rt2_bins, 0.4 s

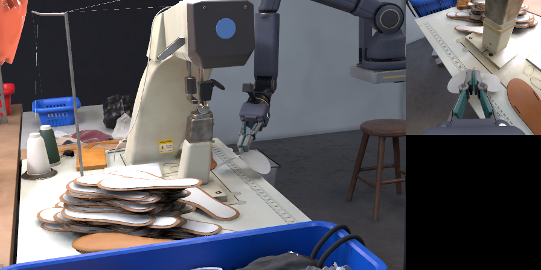R 572 107 839, 51 66 -55, 80 -60 2, 2. Camera 1061 1743 1297, -22 -94 -24, -97 24 -5

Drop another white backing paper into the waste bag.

0 124 123 141 126 126 126 255
